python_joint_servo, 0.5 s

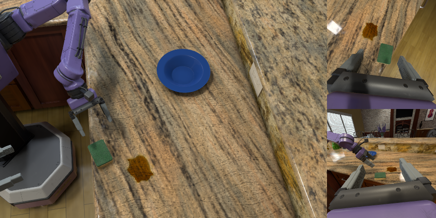R joints 144 73 42 121 17 -25 91, 511 -130 281, 45 89 -7, 89 -44 13, 94. L joints 125 53 64 117 64 61 30, 564 143 150, 61 -24 -76, -38 -92 -1, 94. Torso joints 734. Camera 1047 -185 1230, -26 42 -87, 82 57 3
right.servo_j([2.513, 1.270, 0.738, 2.118, 0.303, -0.432, 1.586])
right.gripper.move(0.094)
left.servo_j([2.186, 0.922, 1.108, 2.040, 1.115, 1.073, 0.530])
left.gripper.move(0.094)
torso.move(0.734)

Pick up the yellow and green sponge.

right.servo_j([2.509, 1.272, 0.739, 2.119, 0.304, -0.432, 1.582])
left.servo_j([2.034, 0.760, 1.115, 1.885, 1.207, 1.057, 0.426])
torso.move(0.735)
